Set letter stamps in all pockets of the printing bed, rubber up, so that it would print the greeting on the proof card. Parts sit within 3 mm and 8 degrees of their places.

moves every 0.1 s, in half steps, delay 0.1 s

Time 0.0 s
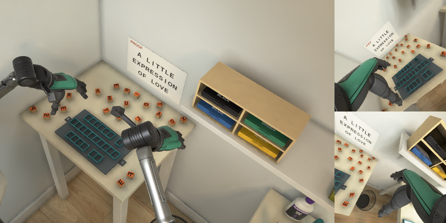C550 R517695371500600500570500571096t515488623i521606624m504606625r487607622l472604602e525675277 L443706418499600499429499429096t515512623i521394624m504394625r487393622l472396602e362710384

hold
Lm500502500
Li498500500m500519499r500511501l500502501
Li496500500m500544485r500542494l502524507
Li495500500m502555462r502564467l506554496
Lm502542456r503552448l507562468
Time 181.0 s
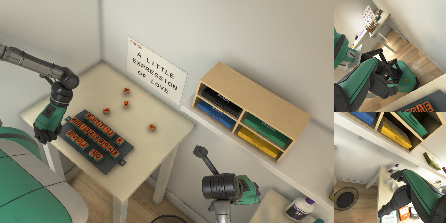C550 R566695339500600500587500549096t515488623i521606624m504606625r487607622l472604602e548674246 L429727399509599494560500580025t515481624i515425625m507456574r490459566l479461559e387627391

hold
hold
hold
hold
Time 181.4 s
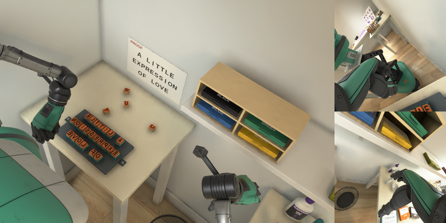C550 R566695339500600500587500549096t515488623i521606624m504606625r487607622l472604602e548674246 L428726399508599493560501580025t515481624i515425625m507456574r490459566l479461559e386626390

hold
hold
hold
hold
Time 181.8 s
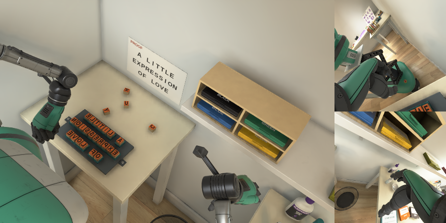C550 R566695339500600500587500549096t515488623i521606624m504606625r487607622l472604602e548674246 L428726399508599493560501580025t515481624i515425625m507456574r490459566l479461559e386626390

hold
hold
hold
hold
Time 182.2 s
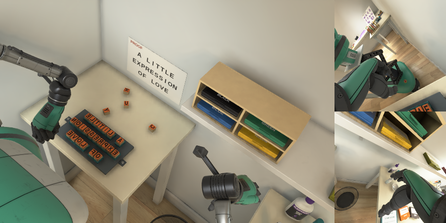C550 R566695339500600500587500549096t515488623i521606624m504606625r487607622l472604602e548674246 L428726399508599493560501580025t515481624i515425625m507456574r490459566l479461559e386626390

done
